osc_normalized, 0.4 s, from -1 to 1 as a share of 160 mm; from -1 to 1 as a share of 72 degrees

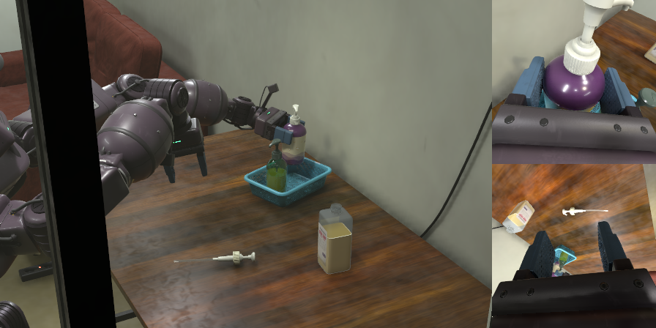R 700 129 360, 14 17 -98, -91 -36 -20, 56. L 746 801 163, 97 -18 -18, -18 -98 -2, 68. Camera 1289 -1254 1115, -28 85 -44, 95 31 -1

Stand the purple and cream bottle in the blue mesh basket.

[0.000, 0.000, 0.000, 0.000, 0.000, 0.000, -0.20, 0.008, -0.001, -0.298, -0.005, 0.005, -0.002, -0.24]
